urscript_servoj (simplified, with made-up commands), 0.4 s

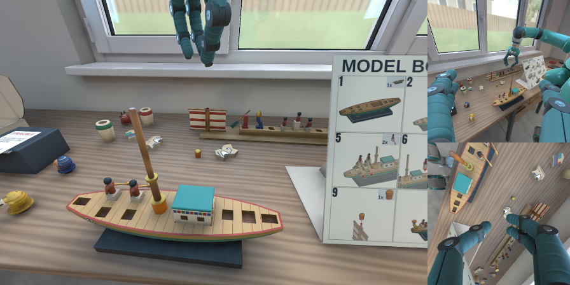R joints 104 53 -75 111 93 -90 73, 440 -102 276, 17 -7 -98, 98 12 16, 23, tips 0 -21 145, 12 20 147, -12 20 146. L joints 7 45 63 123 -51 90 -116, 278 354 433, 50 -86 -11, -86 -51 -1, 126, tips 0 75 145, 12 -74 147, -12 -74 147. Torso joints 477. Base. Head -20 33. Camera 192 -31 290, 79 -29 -55, -34 -94 0
right: servoj([1.8155, 0.9334, -1.3114, 1.9303, 1.6233, -1.5766, 1.2689])
right: rq_move(208)
right: set_thumb([0.000, -0.021, 0.145])
right: set_index([0.012, 0.020, 0.147])
right: set_middle([-0.012, 0.020, 0.146])
left: servoj([0.1302, 0.7780, 1.1047, 2.1513, -0.8951, 1.5743, -2.0224])
left: rq_move(0)
left: set_thumb([0.000, 0.075, 0.145])
left: set_index([0.012, -0.074, 0.147])
left: set_middle([-0.012, -0.074, 0.147])
set_torso([0.477])
set_base([0.000, 0.000, 0.0000])
set_head([-0.3485, 0.5766])

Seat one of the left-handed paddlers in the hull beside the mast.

right: servoj([1.7706, 1.2172, -1.3379, 2.1086, 1.4918, -1.5179, 0.6479])
right: rq_move(207)
right: set_index([0.012, 0.020, 0.146])
left: servoj([0.1306, 0.7791, 1.1049, 2.1517, -0.8953, 1.5738, -2.0216])
